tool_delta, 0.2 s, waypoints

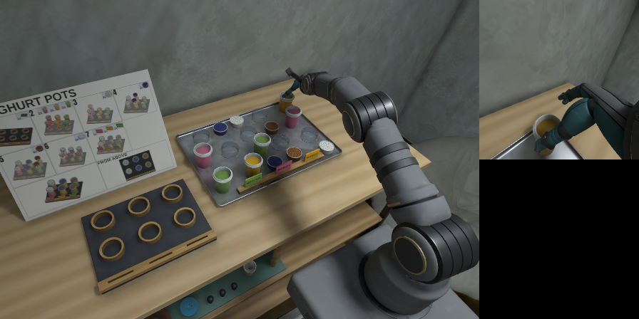R 217 633 948, -46 79 40, 57 -8 82, 79, tips 13 -7 104, 18 85 106, 3 85 106. Base. Camera 738, 4 73 68, 100 -5 0

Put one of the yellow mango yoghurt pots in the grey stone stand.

R496499505499500500501t500500501i500500500m500500500 B500500500
